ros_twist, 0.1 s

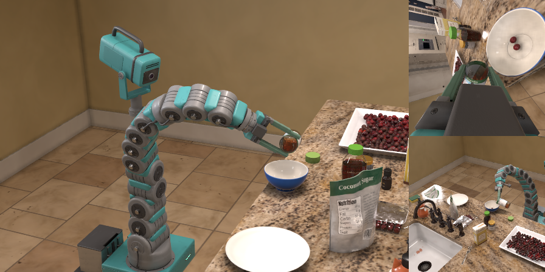R 583 -47 1029, 75 40 -54, -46 -27 -84, 53. Camera 1017 -1614 1755, -38 84 -40, 92 40 -3

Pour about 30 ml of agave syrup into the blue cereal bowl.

twist: {linear: {x: 0.002, y: -0.006, z: 0.004}, angular: {x: 0.45, y: 0.09, z: 0.04}}
gripper: {position: 0.047}
